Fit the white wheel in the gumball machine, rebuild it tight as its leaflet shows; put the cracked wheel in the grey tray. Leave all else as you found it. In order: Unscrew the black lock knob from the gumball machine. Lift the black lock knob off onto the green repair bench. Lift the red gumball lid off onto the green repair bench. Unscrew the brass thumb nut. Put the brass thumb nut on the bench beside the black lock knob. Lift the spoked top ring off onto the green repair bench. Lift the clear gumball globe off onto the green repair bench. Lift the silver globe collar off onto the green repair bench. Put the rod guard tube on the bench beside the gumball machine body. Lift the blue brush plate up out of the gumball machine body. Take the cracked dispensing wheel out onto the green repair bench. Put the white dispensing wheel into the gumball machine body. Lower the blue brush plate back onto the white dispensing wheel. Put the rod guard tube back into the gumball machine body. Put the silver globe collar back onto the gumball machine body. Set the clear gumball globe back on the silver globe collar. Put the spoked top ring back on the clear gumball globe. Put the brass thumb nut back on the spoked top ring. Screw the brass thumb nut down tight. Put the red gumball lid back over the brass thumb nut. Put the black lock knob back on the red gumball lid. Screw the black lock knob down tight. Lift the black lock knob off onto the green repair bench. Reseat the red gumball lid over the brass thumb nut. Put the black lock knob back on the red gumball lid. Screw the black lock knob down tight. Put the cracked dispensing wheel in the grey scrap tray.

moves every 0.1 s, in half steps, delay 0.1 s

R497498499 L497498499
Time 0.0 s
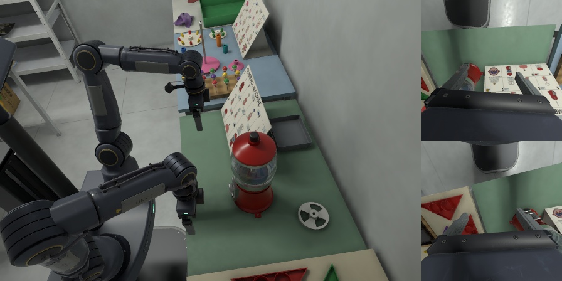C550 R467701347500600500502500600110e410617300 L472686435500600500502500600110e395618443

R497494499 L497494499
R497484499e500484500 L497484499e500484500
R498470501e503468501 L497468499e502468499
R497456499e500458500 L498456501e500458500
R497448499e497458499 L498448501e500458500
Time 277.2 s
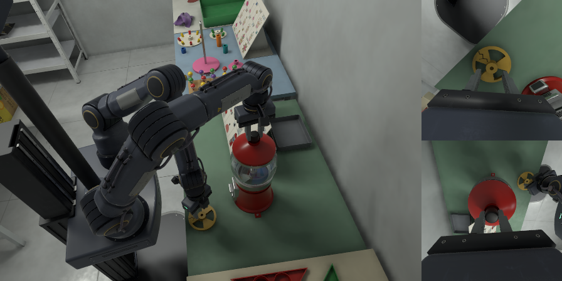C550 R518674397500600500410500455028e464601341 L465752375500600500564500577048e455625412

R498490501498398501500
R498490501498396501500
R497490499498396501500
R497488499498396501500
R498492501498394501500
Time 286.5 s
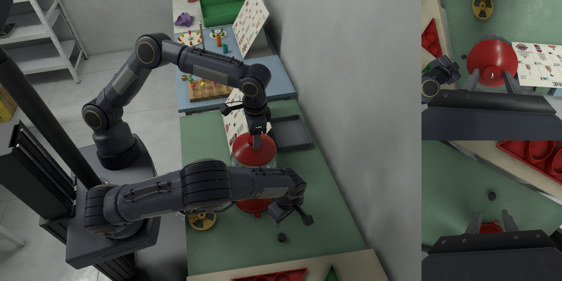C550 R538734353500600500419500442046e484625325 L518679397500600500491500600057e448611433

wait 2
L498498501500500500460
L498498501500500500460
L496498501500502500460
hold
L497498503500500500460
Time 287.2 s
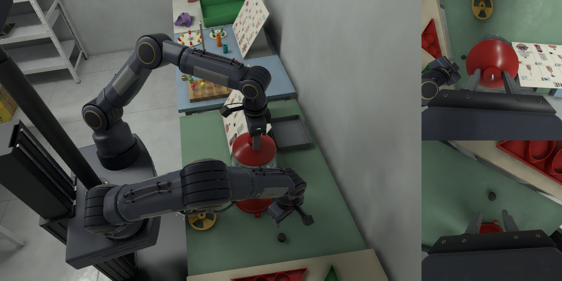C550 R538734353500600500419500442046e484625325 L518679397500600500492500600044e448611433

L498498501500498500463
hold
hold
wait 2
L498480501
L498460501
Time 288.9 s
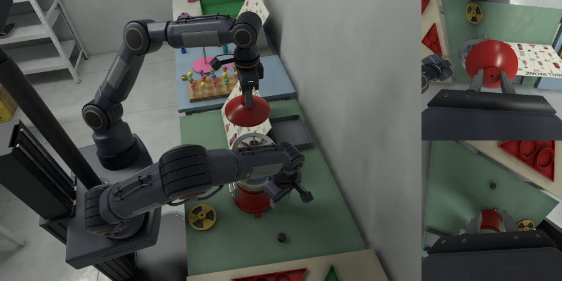C550 R534707361501600500421500439046e473610326 L512651420500600500491500600037e437602445

R485398530500496500500 L474510601
R483396533500496500500 L476518594
R481398538500496500500 L478522581
R477406545501494502500 L482520561
R471420558501494502500 L488512540
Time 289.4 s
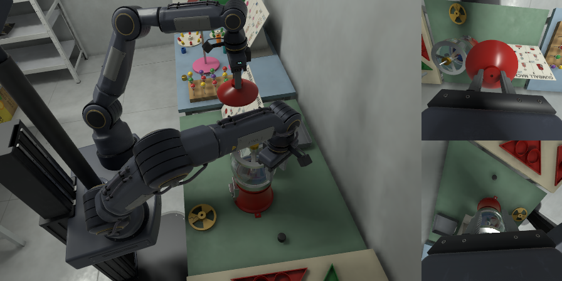C550 R530680371501600500424501435046e465603329 L507655445500600500491500600037e428599457

R465436573500496500500 L493506523
R459454585500496500500
R457476586500496500500
R463496573500496500500 L497498499
R474510550
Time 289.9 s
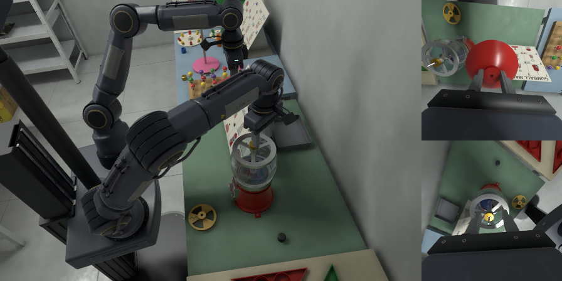C550 R520667392501600500427500432046e464601338 L506657449500600500491500600037e427599458

R485522530
R490524514
R497516503
hold
R497500499500498500500
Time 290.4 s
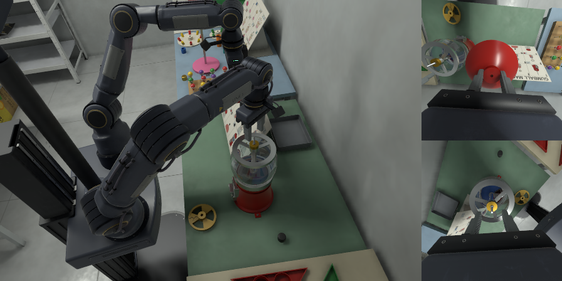C550 R518672398500600500427500432046e465602340 L506657449500600500491500600037e427599458

R497498499
R497498499500500500500
hold
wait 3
R497500497 L497498497
hold
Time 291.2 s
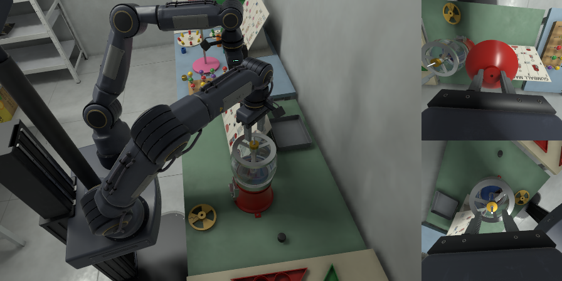C550 R518672397500600500427500431046e465602340 L506657449500600500491500600037e427599458

R499498498
hold
hold
R497512499
R496528499
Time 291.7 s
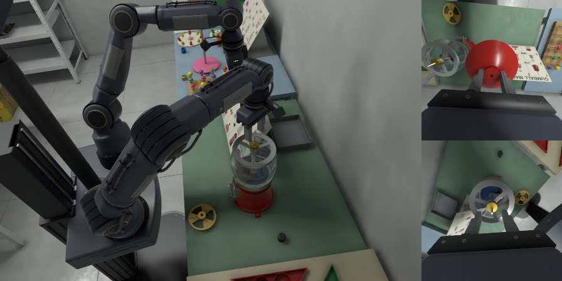C550 R518673397500600500427500431046e465602340 L506657449500600500491500600037e427599458

R497538499
R498538501
R498534501
R497530499
R497522499
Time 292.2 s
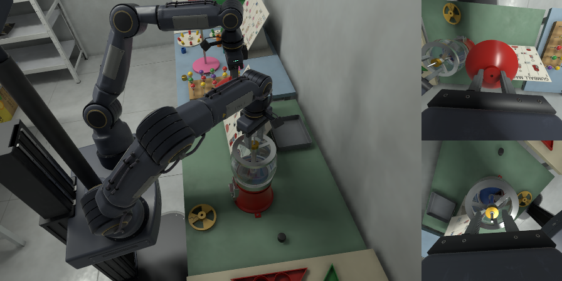C550 R518683397500600500427500431046e467604341 L506657449500600500491500600037e427599458

R497516499
hold
hold
R497498499500500500460
R497498499500500500460
R497498499500500500460
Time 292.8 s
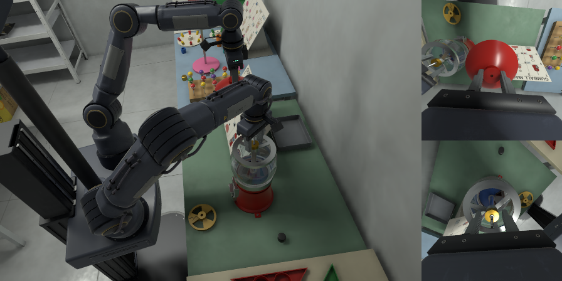C550 R518685397500600500427500431046e468604341 L506657449500600500491500600037e427599458

R497498499500500500460
hold
hold
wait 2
R497498499500516500500
R497498499500534500500
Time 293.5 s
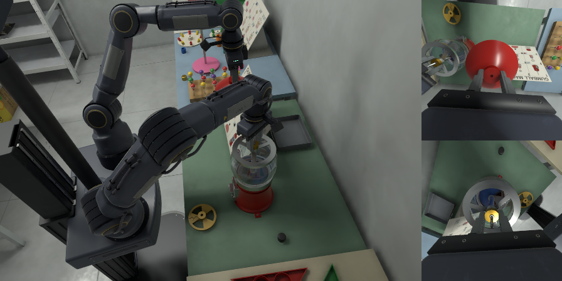C550 R518685397500600500427500432029e468604341 L506657449500600500491500600037e427599458

R497498499500544500500
R497498499500488500500
hold
hold
hold
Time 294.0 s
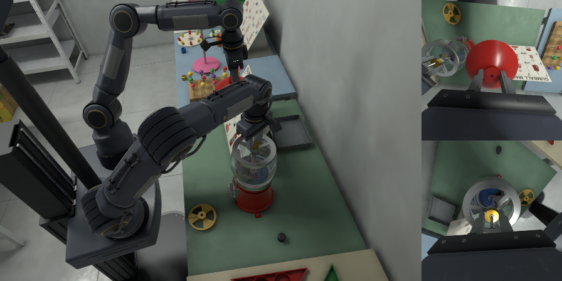C550 R518685397500600500424500435030e468604341 L506657449500600500491500600037e427599458

hold
R497498499500504500500
R497498499500510500500
R497498499500516500500
R497498499500498500500
hold
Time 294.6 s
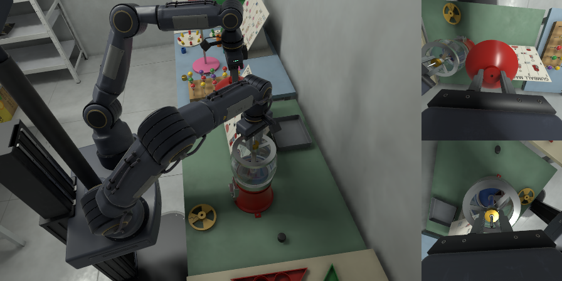C550 R518685397500600500423500436030e468604341 L506657449500600500491500600037e427599458

hold
hold
hold
R497498499500500500517
hold
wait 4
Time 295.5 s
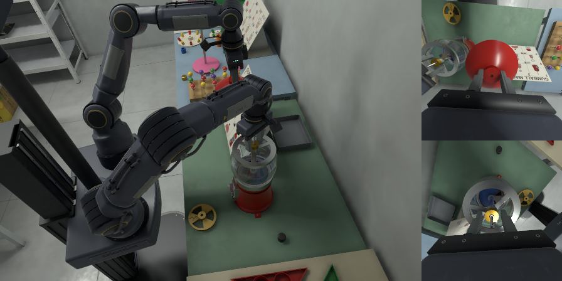C550 R518685397500600500424500435047e468604341 L505657449500600500491500600037e427599458

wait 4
R498496501
R497480499
R497462499
R497436499
R497422499
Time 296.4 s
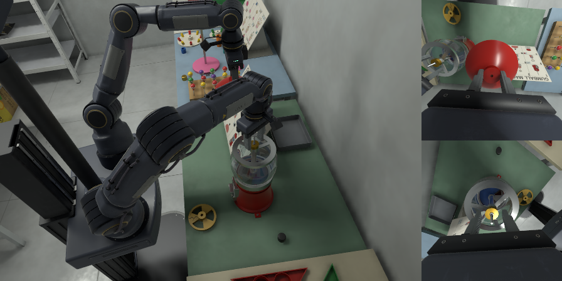C550 R518679397500600500424500435047e466603340 L506657449500600500491500600037e427599458

R501430491
R506456481
R515480463500502500500 L501494489
R522504444 L503490478
R529528429500502500500 L506484462
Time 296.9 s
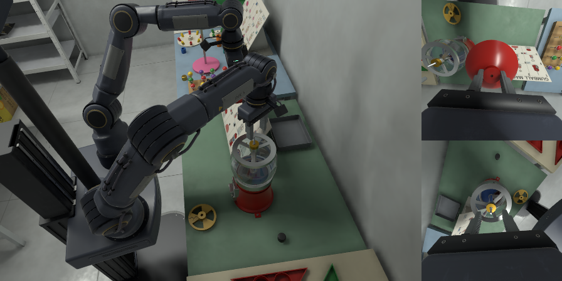C550 R520667392500600500423500436047e464601336 L506657447500600500491500600037e428599457

R535544419500504500500 L509480451
R536558419 L513478437
R531568427500502500500 L514480428
R526578437500502500500 L515484424
R522584446499504498500 L516488425
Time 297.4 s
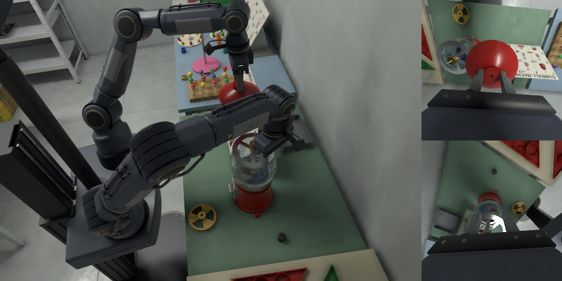C550 R529680373499600500422499437047e466603329 L509653434500600500491500600037e433600451

R517594456499504498500 L515494424
R514596466 L514502426
R512598471500502500500 L514508426
R510600473500504500500 L516512427
R510598473 L514516432
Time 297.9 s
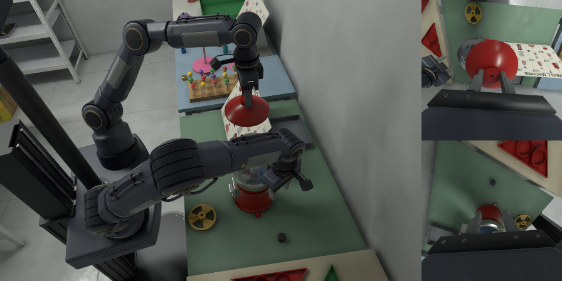C550 R535708361499600500420499440047e476613326 L514653411500600500491500600037e442606436

R510600473499502498500 L511520437
R511596475501504497500 L508522453
R511598475 L504528467
R510600473499502498500 L501536483
R509596476499502498500 L499542492
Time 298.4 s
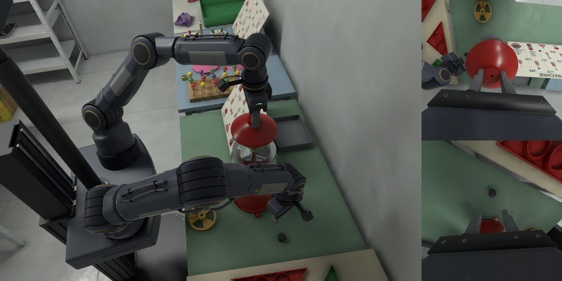C550 R538733354500600500419500442047e484625325 L518659398500600500491500600037e446610429

R506582481 L498538501
R504564488500502500500 L496530501
R501542496 L496518501
R498524501 L496512501
R497510503
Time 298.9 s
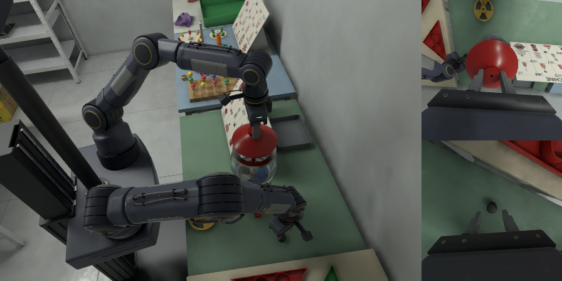C550 R540754350500600500418500443047e491639325 L518668397500600500491500600037e446610430

R498500501
hold
hold
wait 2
R497498503 L497498503
R497496505
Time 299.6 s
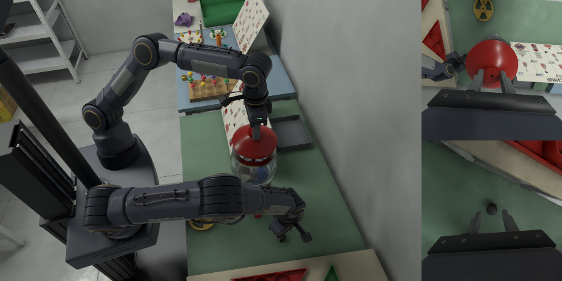C550 R540755350500600500418500443047e491639326 L518669397500600500491500600037e446610431

hold
L497496503
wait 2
R498498501 L496500501
L494502502
L494504502
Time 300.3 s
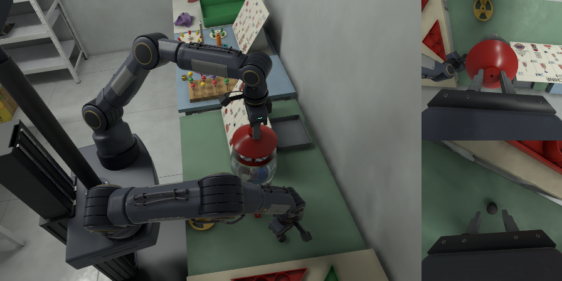C550 R540755350500600500418500443047e491639326 L518669397500600500491500600037e446610431

L497506503
L499508503
L498508501
L496510501
L496508501
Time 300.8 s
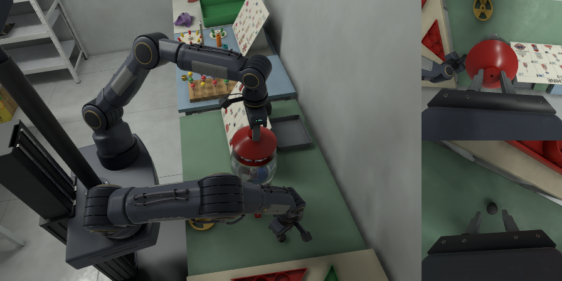C550 R540755350500600500418500443047e491639326 L518672397500600500491500600037e447610431

L497504503
hold
hold
hold
R498514501 L496504501
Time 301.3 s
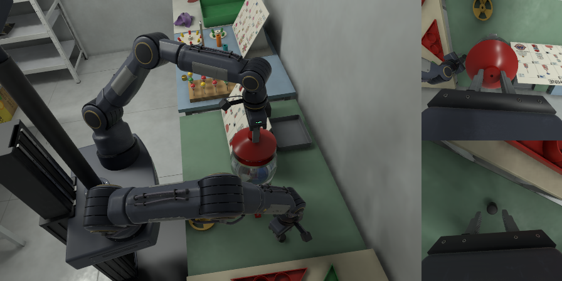C550 R540755350500600500418500443047e491639326 L518673397500600500491500600037e447610431

R498530501 L496514501
R496538501 L498520501
R496534501 L498518501
R496526501 L496514501
R498518501 L497512503
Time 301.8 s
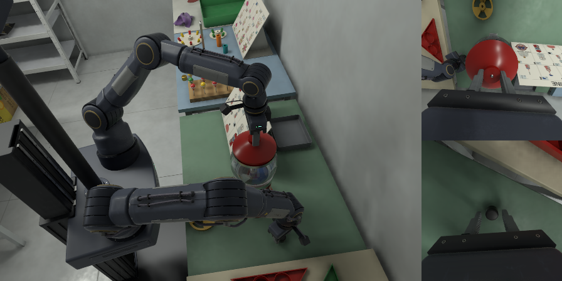C550 R540763350500600500418500443047e493645327 L518678397500600500491500600037e447611432

L497506503
hold
hold
R498498501499500498460
R498498501499500498460
R498498501500500500460
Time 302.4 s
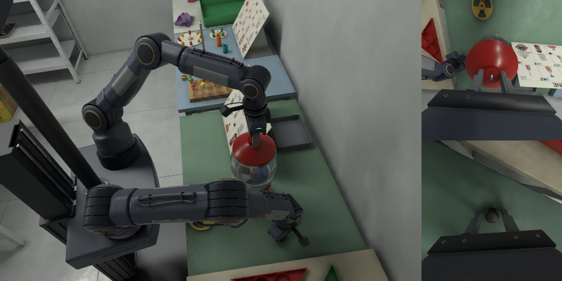C550 R540765350500600500418500443047e494646327 L518679397500600500491500600037e447611432

hold
hold
R498498501500500500467
hold
hold
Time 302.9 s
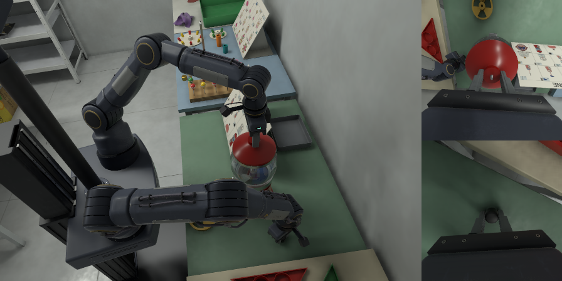C550 R540765350500600500418500443028e494647327 L518679397500600500491500600037e447611432

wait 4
R498482501 L496498501500500500519
R498462501
R497438503 L496498501
R497420503500496500500
R497406505500490500500
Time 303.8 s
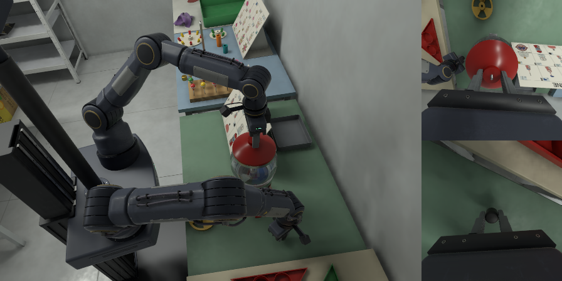C550 R540756350500600500418500443028e491638326 L518679397500600500491500600055e447611432

R494402506500482500500 L496496501
R492402509498474501500 L496482501
R494402513498468501500 L496462501
R492400515500464500500 L494446500
R492402513501464502500 L489440497500502500492
